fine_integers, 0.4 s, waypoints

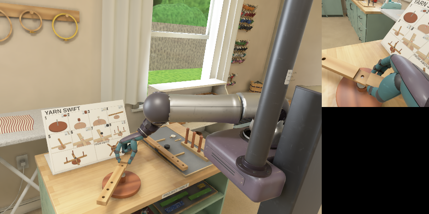R 425 360 889, -40 25 -88, 51 86 1, 27, tips 16 25 124, 23 68 125, 5 67 125, -10 43 56, -22 42 51. Camera -418 611 1479, 85 -40 -35, -40 -91 9
42532,35986,88915,-6944,-25775,-1920,2729,1607,2515,12413,2313,6785,12546,468,6703,12491,-1004,4313,5555,-2187,4207,5113

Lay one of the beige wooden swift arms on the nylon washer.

42523,35896,88546,-6948,-25765,-1920,1279,1996,6713,10415,2113,4486,11646,535,4576,11502,-1035,4260,5571,-2144,4186,5136
